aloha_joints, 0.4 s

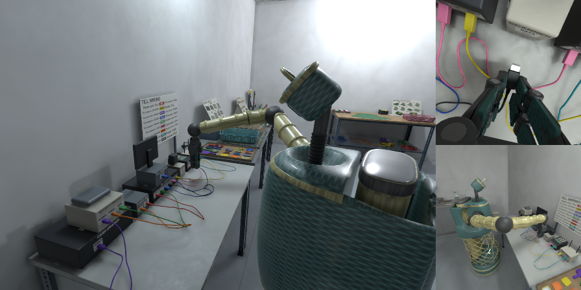R joints 117 43 57 92 -71 -77 20, 814 -276 898, -1 0 -100, 36 -93 0, 16. Torso joints 520. Base. Camera -106 699 1474, 58 -76 -31, -79 -61 2
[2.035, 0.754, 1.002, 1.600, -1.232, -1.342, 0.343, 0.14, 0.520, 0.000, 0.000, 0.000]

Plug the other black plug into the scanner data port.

[1.953, 0.682, 0.996, 1.490, -1.244, -1.286, 0.334, 0.00, 0.521, 0.000, 0.000, 0.000]
